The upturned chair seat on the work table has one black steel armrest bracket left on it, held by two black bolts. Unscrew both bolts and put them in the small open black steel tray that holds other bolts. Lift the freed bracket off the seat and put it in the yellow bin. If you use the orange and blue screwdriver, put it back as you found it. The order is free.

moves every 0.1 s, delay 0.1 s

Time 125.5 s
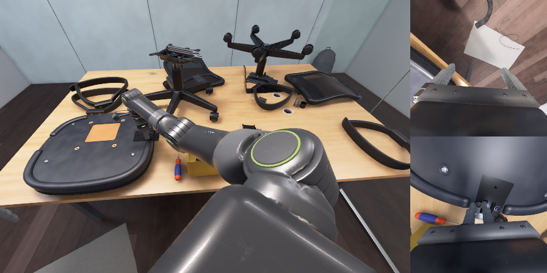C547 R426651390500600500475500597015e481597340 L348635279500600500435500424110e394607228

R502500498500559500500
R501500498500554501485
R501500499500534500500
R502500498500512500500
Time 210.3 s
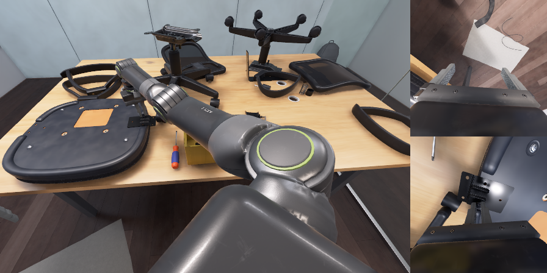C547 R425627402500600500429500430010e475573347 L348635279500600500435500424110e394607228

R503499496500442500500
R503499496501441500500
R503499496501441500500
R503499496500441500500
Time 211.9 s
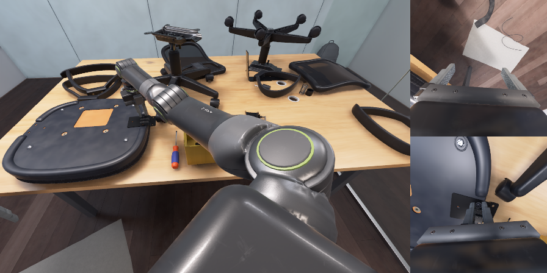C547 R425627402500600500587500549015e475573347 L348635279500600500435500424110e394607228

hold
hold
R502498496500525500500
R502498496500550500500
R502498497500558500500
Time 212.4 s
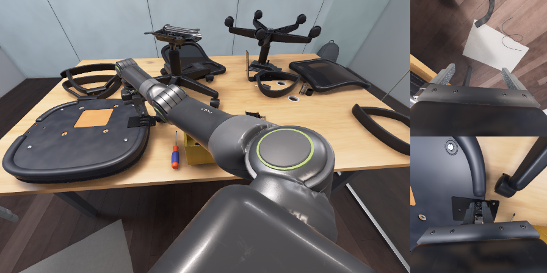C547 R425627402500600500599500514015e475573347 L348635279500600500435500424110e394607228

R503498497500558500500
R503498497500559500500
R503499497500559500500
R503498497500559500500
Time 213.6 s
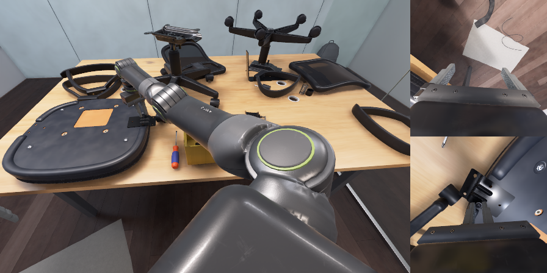C547 R425627402500600500417500444015e475572347 L348635279500600500435500424110e394607228

R503498497500559501500
R503499497500558500500
R502498497500558500500
R502499496500559500500
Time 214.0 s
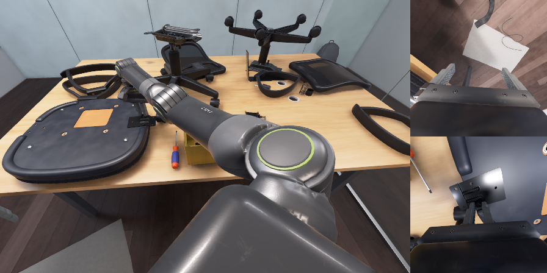C547 R425627402500600500404500529015e475573347 L348635279500600500435500424110e394607228

R503499496500559500500
R503498497500559500500
R503498497500559500500
R502498497500559501500
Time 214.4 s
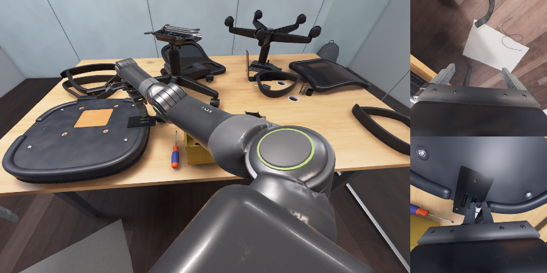C547 R425627402500600500463501593015e475572347 L348635279500600500435500424110e394607228

R502499496501559501500
R503500497500558500500
R503500497500554500485
R503499497500534500500
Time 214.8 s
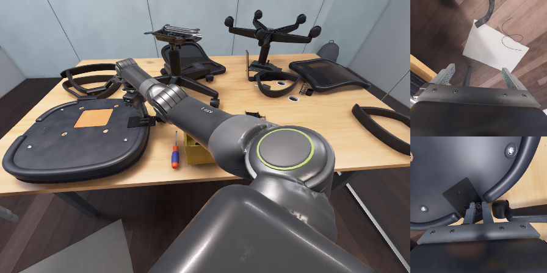C547 R425627402500600500547500588015e475573347 L348635279500600500435500424110e394607228

R502500496500512500500
hold
hold
hold
R503499497500475500500
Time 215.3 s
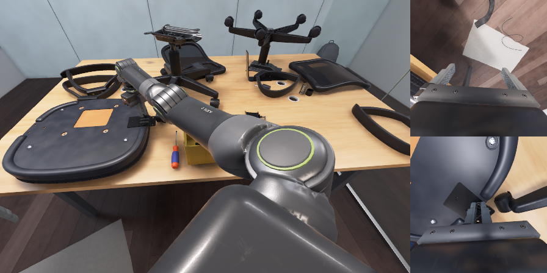C547 R425627402500600500556500583011e475573347 L348635279500600500435500424110e394607228

R503499497500450500500
R502499497500442500500
R502499496500442500500
R502499496501442500500
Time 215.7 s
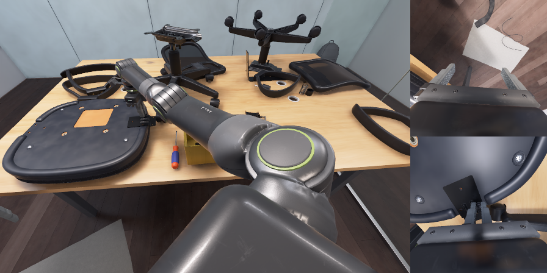C547 R425627402500600500489500599011e475572347 L348635279500600500435500424110e394607228

R502499496500441500500
R502499496500441500500
R503499496500441500500
R503499496500441500500
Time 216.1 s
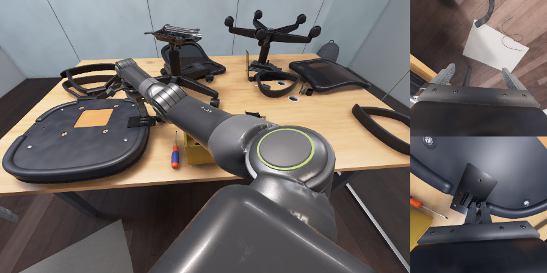C547 R425627402500600501416500554011e475573347 L348635279500600500435500424110e394607228

R503499496500441500500
R503499496500441500500
R503499496500441500500
R503499496500442500500
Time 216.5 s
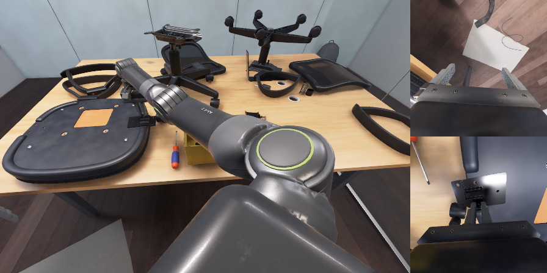C547 R425627402499600500405500467011e475574347 L348635279500600500435500424110e394607228

R503499496500442499500
R503499496500441499500
R503499496500441500500
R503499496500441500500
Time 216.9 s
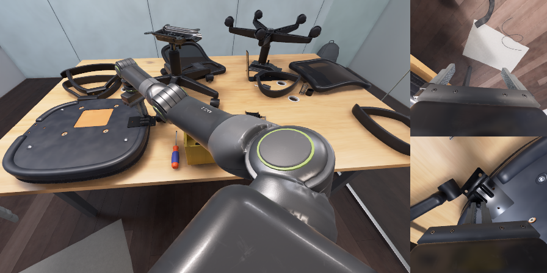C547 R425627402500600500466500406011e475573347 L348635279500600500435500424110e394607228

R504499496500441500500
R504499496500441500500
R504499496501441500500
R503499497501442500500
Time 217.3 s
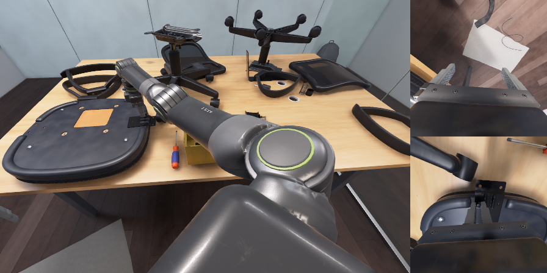C547 R425627402499600500553500415011e476574347 L348635279500600500435500424110e394607228

R503499497500442499500
R503499497500441500500
R503499497501441500510
R503499497501441500505
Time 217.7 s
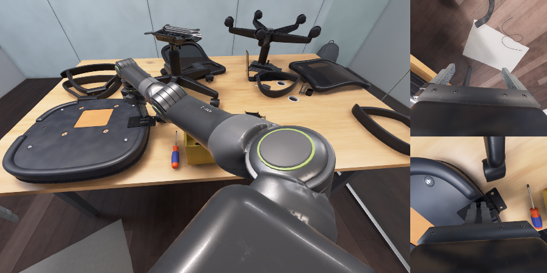C547 R425627402500600500599500487011e475573348 L348635279500600500435500424110e394607228

R503499497500445500500
R503499497500466500500
hold
hold
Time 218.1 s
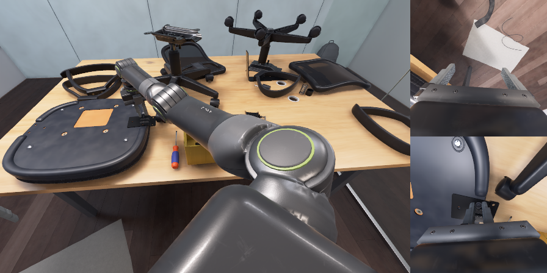C547 R425627402500600500587500549016e475573347 L348635279500600500435500424110e394607228

R503499497500500500500
hold
hold
R502498497500525500500
R502498497500550500500
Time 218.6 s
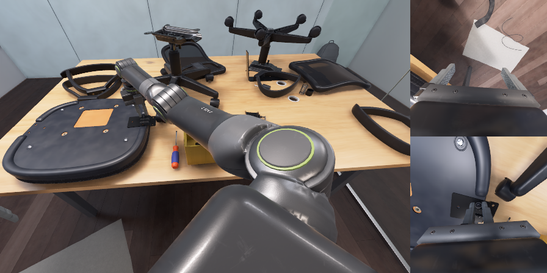C547 R425627402500600500593500535016e475572347 L348635279500600500435500424110e394607228

R502498497500558500500
R503498496501558500500
R503498496501559500500
R503499497500559500500
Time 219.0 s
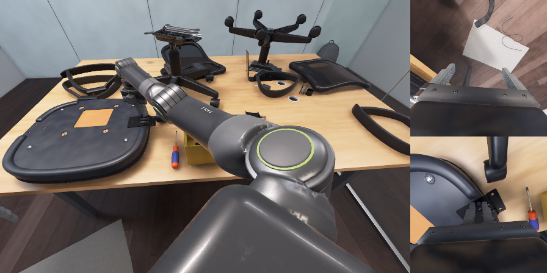C547 R425627402500600500587500450016e475574347 L348635279500600500435500424110e394607228

R502498497500559501500
R502498496500559500500
R503499497500559500500
R502498497500559500500
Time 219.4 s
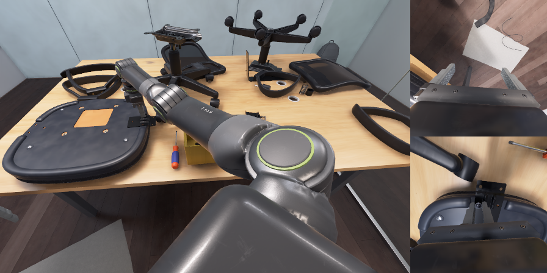C547 R425627402500600500515500401016e475573347 L348635279500600500435500424110e394607228

R503499496500559500500
R503498496500558500500
R503499496500558501500
R503499497500559501500
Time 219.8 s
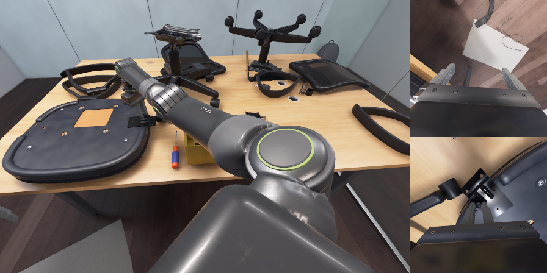C547 R425627402500600500432500426016e475574347 L348635279500600500435500424110e394607228

R503499497500559500500
R502498497500559500500
R502498497500559500500
R502498497500559501500
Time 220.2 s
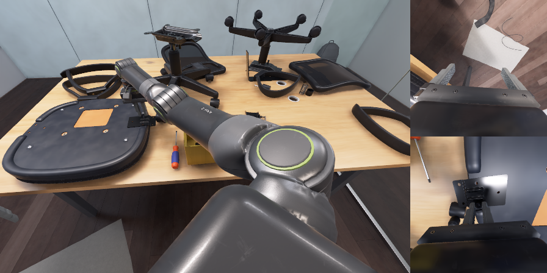C547 R425627402500600500400500507016e475573347 L348635279500600500435500424110e394607228

R503498496500559501500
R503499497500559500500
R502499498500558500500
R502498496500558500500
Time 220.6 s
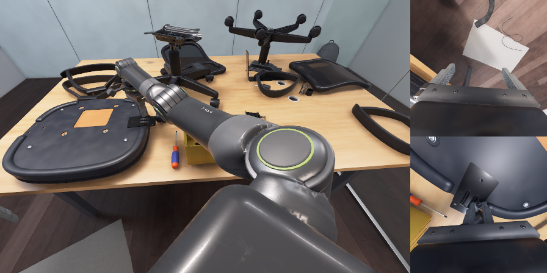C547 R425627402500600500443500582016e475572347 L348635279500600500435500424110e394607228

R503499496500559500500
R502499497500559501500
R502499497500559501500
R503500497500555500484
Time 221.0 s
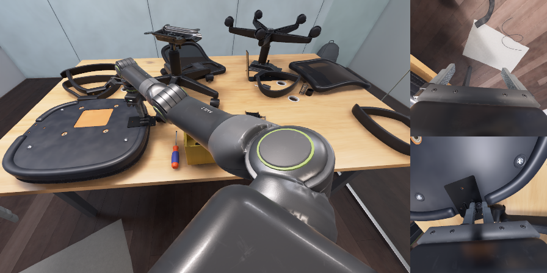C547 R425627402499600500529500596016e475573347 L348635279500600500435500424110e394607228

R503500497500534500500
hold
hold
R503499496500500500500
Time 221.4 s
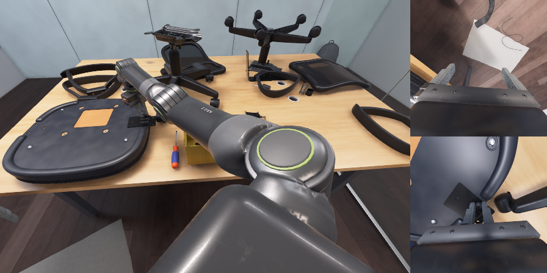C547 R425627402499600500556501583011e475573348 L348635279500600500435500424110e394607228

hold
hold
hold
R503499496500475500500
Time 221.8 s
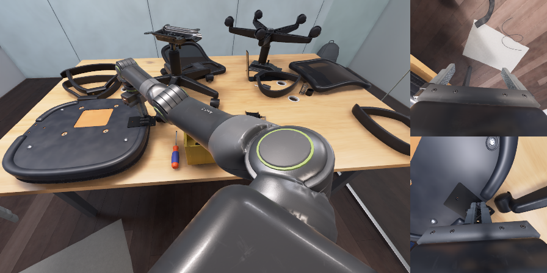C547 R425627402499600500556500583010e475573347 L348635279500600500435500424110e394607228

R503499496500450500500
R503499496500442499500
R503499496500441500500
R503499496500441500500
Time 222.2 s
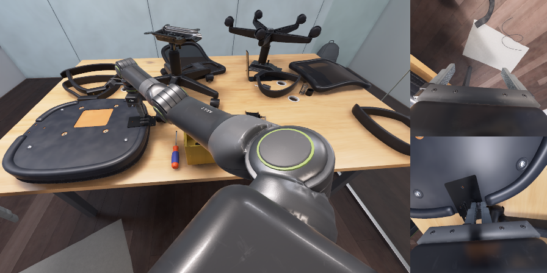C547 R425627402500600500478500598010e475573347 L348635279500600500435500424110e394607228

R503499496500441500500
R503499496500441500500
R503499496500441500500
R503499496500441500500
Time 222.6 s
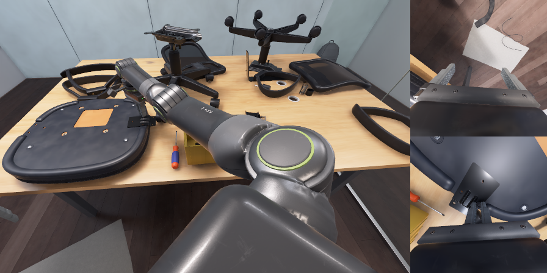C547 R425627402500600500410500544010e475573347 L348635279500600500435500424110e394607228

R503499496500442500500
R503499496500442500500
R503499496500441500500
R503499496500441500500
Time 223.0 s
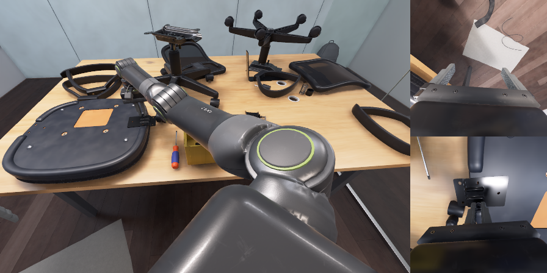C547 R425627402500600500409500458010e475572347 L348635279500600500435500424110e394607228

R503499496500441500500
R503499496500441500500
R503499497501441500500
R503499497501441500500
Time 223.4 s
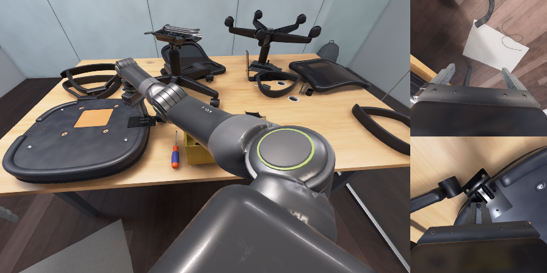C547 R425627402500600500477500403010e475573347 L348635279500600500435500424110e394607228

R503499497500441500500
R503499497500442500500
R503499497500442500500
R503498497500441500500
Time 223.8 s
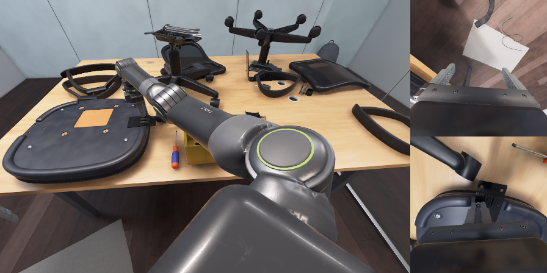C547 R425627402500600500561500421010e475572347 L348635279500600500435500424110e394607228

R503498497501441500500
R503497497501441500500
R502497496500442500500
R502497496500442500500
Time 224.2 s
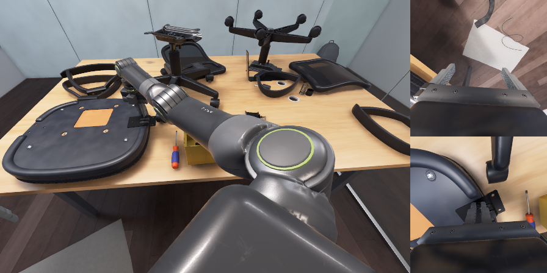C547 R425627402500600500600500498010e475573347 L348635279500600500435500424110e394607228

R502497497500445500500
R503498497500466500500
R503497496500488501500
hold
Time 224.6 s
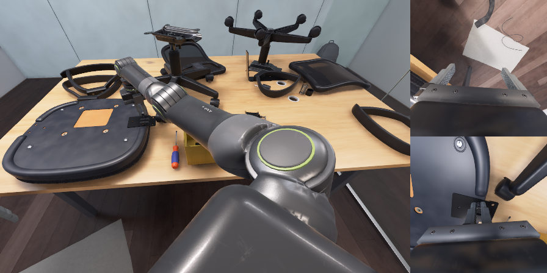C547 R425626402500600500587500549010e475573348 L348635279500600500435500424110e394607228

R502499497
R502499497
hold
hold
R503494497e497491499 L501495499e499493502
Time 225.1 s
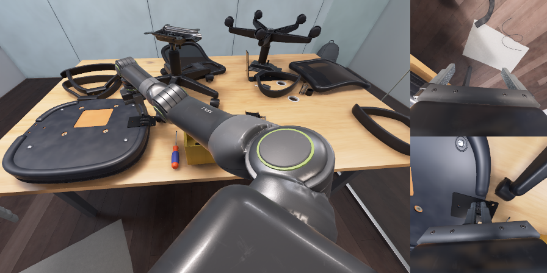C547 R425626402500600500587501549010e475573348 L348635279500600500435500424110e394607228

R503487497e497483499 L501487499e499486502
R502479497e497476499 L501480499e499479502
R502474496e497474499 L501475499e498476502
R503473496e497474499 L501474499e498475502
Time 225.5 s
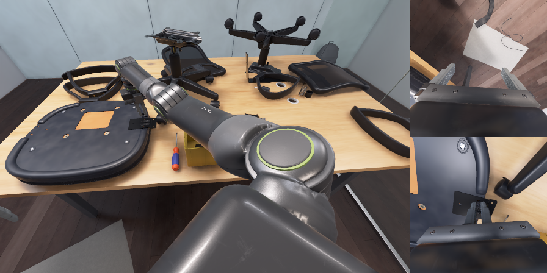C547 R425625402500600500587501549010e475572348 L348635279500600500435500424110e394606228

R503476497e497474499 L500476499e498475502
R503480497e497474499 L500480499e499477502
R502479497e496474499 L501480499e499477502
R502480496e496475499 L501480499e499478502
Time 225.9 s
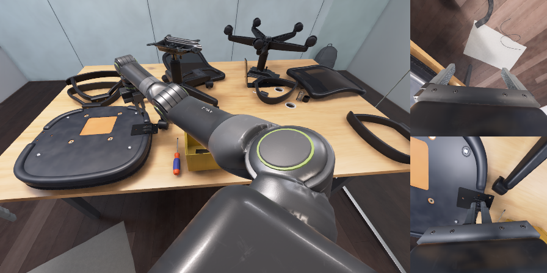C547 R425625402500600500587501549010e476573348 L348634279500600500435500424110e394606228

R503480496e497476499 L501480499e499478502
R503483496e497476499 L501484499e500479501
R503490497e496479498 L501491499e501485501
hold
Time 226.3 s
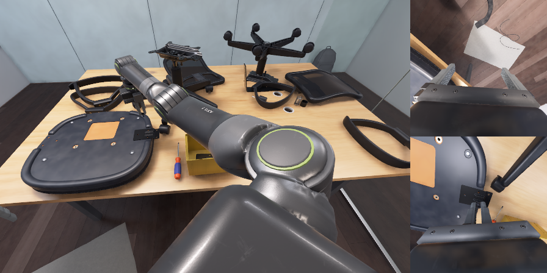C547 R425626402500600500587501549010e475573347 L348635279500600500435500424110e394607228

hold
R502498497
hold
hold
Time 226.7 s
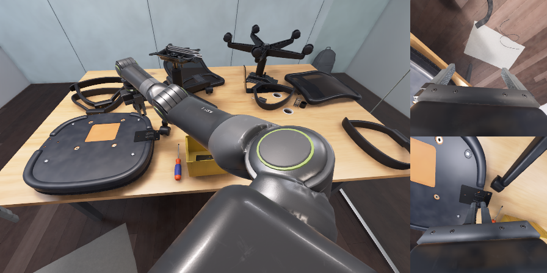C547 R425626402500600500587500549010e476573347 L348636279500600500435500424110e394607228

R510499498502504500500
R520502499504509500500
R534507502506515500500
R547509504507521501500
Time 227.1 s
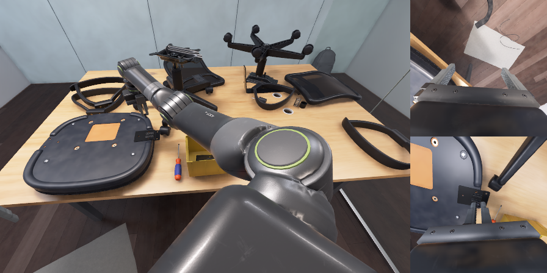C547 R431627403500600504591498541010e484587348 L348635279500600500435500424110e394607228

R555510505508525501500
R558510505509527500500
R558510506509528500500
R558511506508528499500
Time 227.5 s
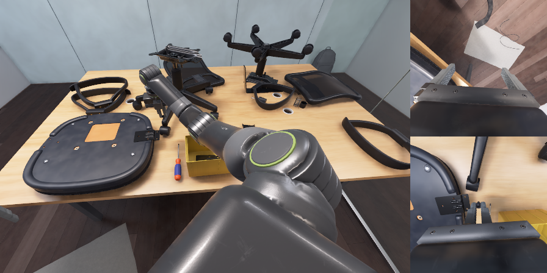C547 R454632405503598517600497503010e506603348 L348635279500600500435500424110e394607228

R559510505507528498500
R559509505506528498500
R559509505506527498500
R559509504506527497500
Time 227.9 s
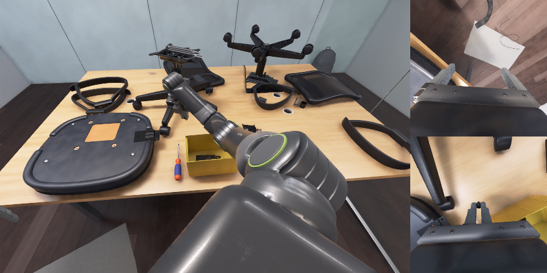C547 R480637408514596524592497461010e526608348 L348635279500600500435500424110e394607228

R559509503506528497500
R559509503505528497500
R559510503505527497500
R559511503504527496500
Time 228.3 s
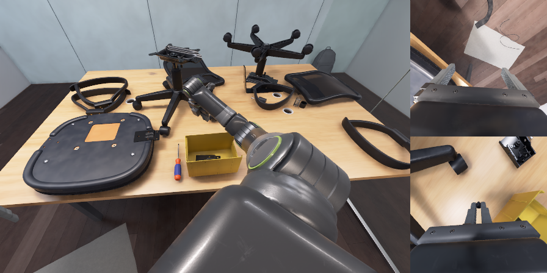C547 R506641411528593523568498427010e544607348 L348635279500600500435500424110e394607228

R558511502503527496500
R557511502503527496500
R554511501503525496500
R546509500502522496500
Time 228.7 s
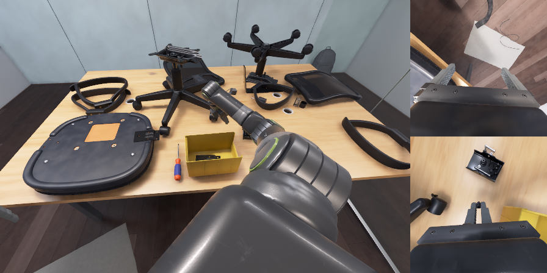C547 R531647412541590513532499405010e555603347 L347635279500600500435500424110e393607228

R534506500502516497500
R522503499501510498500
R512500499501506499500
R504499499
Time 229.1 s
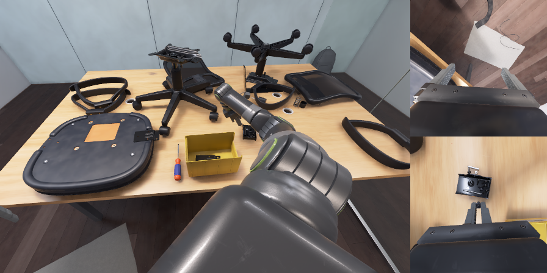C547 R545650413547588505510500401010e558601347 L347635279500600500435500424110e393607228

hold
hold
hold
hold
R513504503
